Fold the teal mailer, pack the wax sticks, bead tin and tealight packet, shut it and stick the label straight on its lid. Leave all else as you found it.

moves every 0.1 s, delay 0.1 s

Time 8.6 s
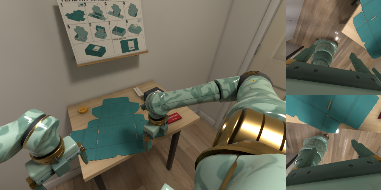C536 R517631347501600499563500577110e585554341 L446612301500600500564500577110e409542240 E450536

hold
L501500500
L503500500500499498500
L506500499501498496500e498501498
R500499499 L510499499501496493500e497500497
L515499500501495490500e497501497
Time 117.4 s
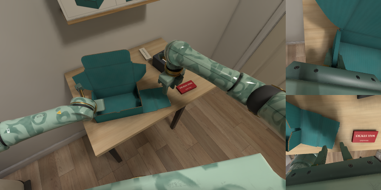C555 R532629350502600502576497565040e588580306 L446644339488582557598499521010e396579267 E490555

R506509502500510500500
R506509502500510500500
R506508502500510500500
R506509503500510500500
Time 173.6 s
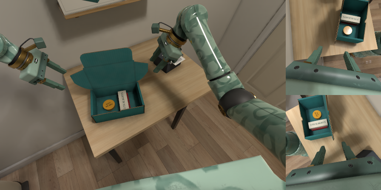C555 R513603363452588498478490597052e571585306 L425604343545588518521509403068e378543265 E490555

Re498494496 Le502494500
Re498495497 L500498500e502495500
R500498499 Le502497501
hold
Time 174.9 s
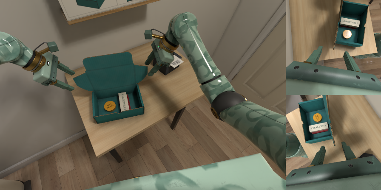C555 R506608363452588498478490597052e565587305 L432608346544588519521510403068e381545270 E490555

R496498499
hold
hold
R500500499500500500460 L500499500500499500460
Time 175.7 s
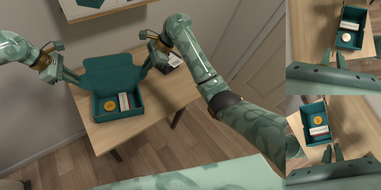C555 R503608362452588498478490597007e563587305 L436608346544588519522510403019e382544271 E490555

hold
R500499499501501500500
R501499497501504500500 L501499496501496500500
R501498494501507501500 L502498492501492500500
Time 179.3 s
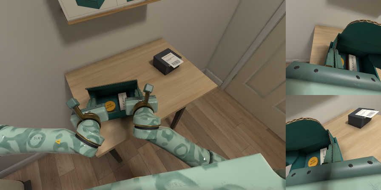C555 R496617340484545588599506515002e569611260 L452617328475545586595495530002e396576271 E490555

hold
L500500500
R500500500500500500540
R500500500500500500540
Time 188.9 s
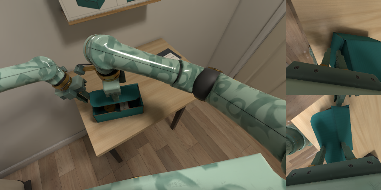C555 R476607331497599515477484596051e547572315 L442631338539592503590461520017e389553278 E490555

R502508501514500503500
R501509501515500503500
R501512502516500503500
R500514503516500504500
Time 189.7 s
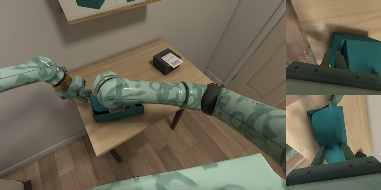C555 R476616331489588547479452585051e553583310 L442631338539592503590461520017e389553278 E490555

R498513511493500498500
R498513511493500498497
R498512511496500499508
R499512509500500500500
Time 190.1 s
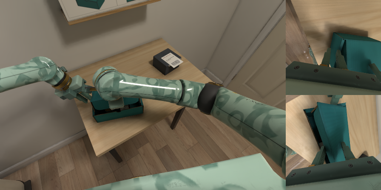C555 R475621334491592538478461589049e552582310 L442631338539592503590461520017e389553278 E490555

R500512505506501502500
R501511501509501502500
R502508496507500502500
R502506493
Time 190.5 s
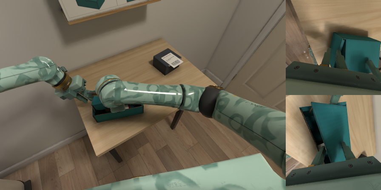C555 R476625335489588546479452585050e553584308 L442631338539592503590461520017e389553278 E490555

R502504492496501499500
R502502492491501498500
R501501493488500497500
R501499494487500497500
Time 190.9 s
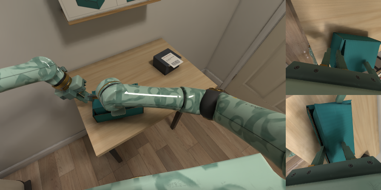C555 R477626331491591541479458588051e554585307 L442631338539592503590461520017e389553278 E490555

R501498494487500498500
R501499493488500498500
R502504492493500498500
R502509490
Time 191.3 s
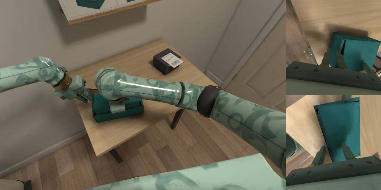C555 R477625328494597525477474594050e552584308 L442631338539592502590461520017e389553278 E490555

R502512492
R501511496
R501511496
hold
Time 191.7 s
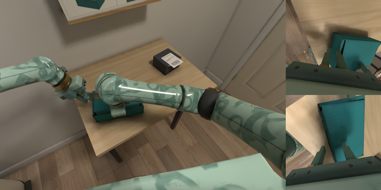C555 R478627326494596526477473594052e552585307 L442632338539592503590461520017e389553278 E490555

hold
hold
hold
hold
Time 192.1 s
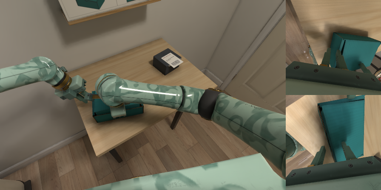C555 R478627326494596527477472593052e552585307 L442631338539592503590461520017e389553278 E490555

hold
hold
hold
hold
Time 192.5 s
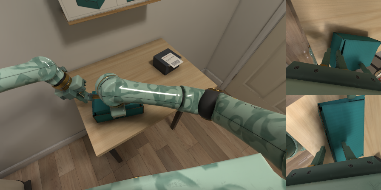C555 R478627326494596527477472593052e552585307 L442631338539592503590461520017e389553278 E490555

hold
hold
hold
hold
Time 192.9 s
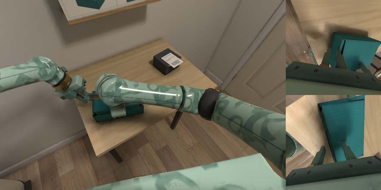C555 R478627326494596527477472593052e553585307 L442631338539592503590461520017e389553278 E490555

hold
hold
hold
hold
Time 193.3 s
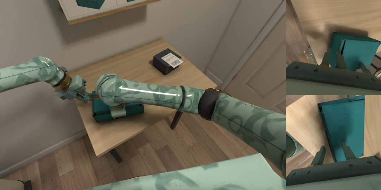C555 R478628326494596527477472593052e553585307 L442631338539592503590461520017e389553278 E490555

hold
hold
hold
hold
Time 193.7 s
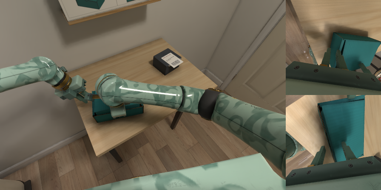C555 R478628326494596527477472593052e553585307 L442631338539592502590461520017e389553278 E490555

hold
hold
hold
hold
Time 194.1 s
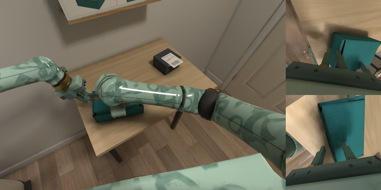C555 R478628326494596527477472593052e553585307 L442631338539592502590461520017e389553278 E490555

R500504499
R500500500
R500497501
R500496501
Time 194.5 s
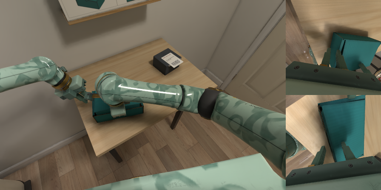C555 R478627325494597525477474594049e552585307 L442631338539592502590461520017e389553278 E490555

hold
hold
hold
R499500502
hold
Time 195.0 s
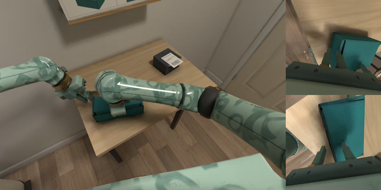C555 R478626325495597524477475594049e552584308 L442631338539592503590461520017e389553278 E490555

R499501504
R499502504
hold
hold
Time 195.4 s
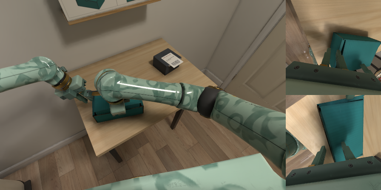C555 R478626326495597524477475594049e552584308 L442631338539592503590461520017e389553278 E490555

R499501501
R499503502
R499504502
R499504501
R499505501
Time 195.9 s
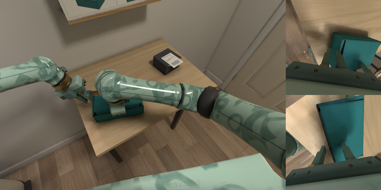C555 R478627327495597524477475594049e552584308 L442631338539592502590461520017e389553278 E490555

R500506501
R500506501
R500505502
R499505502
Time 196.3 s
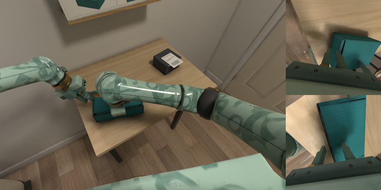C555 R478628326494597524477475594049e552585307 L442631338539592503590461520017e389553278 E490555

R499506502
R499506502
R500505502
R500505502
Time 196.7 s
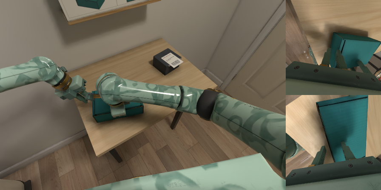C555 R477630327495597524477475594049e552586307 L442631338539592503590461520017e389553278 E490555

R500506502
R500506501
R500506501
R499505502
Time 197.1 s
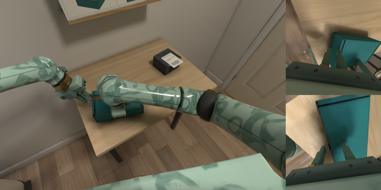C555 R478632327494597524477475594049e552586306 L442631338539592503590461520017e389553278 E490555

hold
hold
R499500502 L499506498
R499495502 L500497499
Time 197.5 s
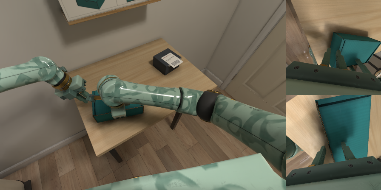C555 R477632327494597525477475594049e552586306 L442631338539592503590461520017e389553278 E490555

R500486499 L499490499
R504479494500500501500 L498486498
R520482492505497504500e526504499 L498490498
R537490493511494507500
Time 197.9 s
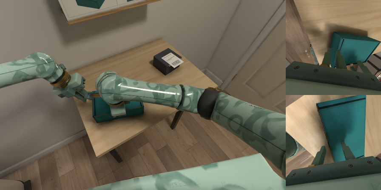C555 R478627325494597524477475594049e553585307 L442628337537593501591464521016e388550277 E490555

R547497499513493508500
R550499505514492509500 L501497500
R550500511514491509500 L502486500500500501500e499488502
R549500516514491509500 L506475501500500502500
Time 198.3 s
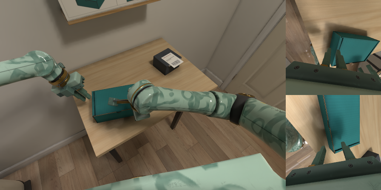C555 R497624325479589540473456585049e579587303 L442626337536593501591464521016e388549277 E490555

R546499521514492509500 L515477504500500505500
R542499523514493508500 L523485508500499507500
R533500521512493507500 L522492508500499507500
R524500517509494506500 L518496506500500505500
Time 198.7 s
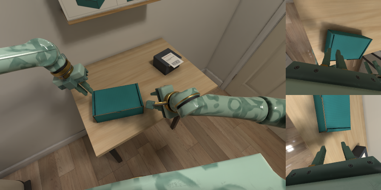C555 R517624334462575554470435570049e609579293 L448617339530595501593471521016e391542282 E490555

R520500516507496505500 L515498505499500505500
R521501517508496505500 L515498506499500505500
R526501524510494507500 L522497508500500506500
R531501532512493509500 L528496509500500508500
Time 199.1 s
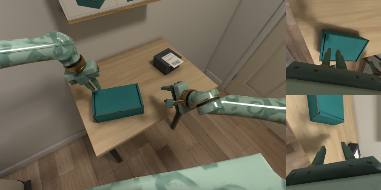C555 R527624342452565559471424559049e620571286 L455616342522598500595479522016e399539288 E490555

R532501536514492510500 L530496510500499510500
R530501536514492509500 L529497510500499510500
R524502530511493507500 L524497508500500507500
R517503524508495506500 L518497506500500505500
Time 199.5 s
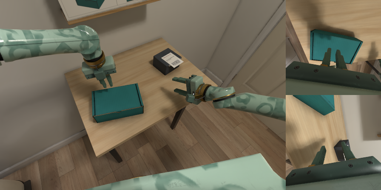C555 R540625358437545564476411539049e625569280 L467615346508600500597492522016e414536297 E490555

R513502522507496505500 L514498505500500505500
R514502523508496505500 L513498504500500504500
R517503530510495506500 L509498502500500503500
R519504537512494508500
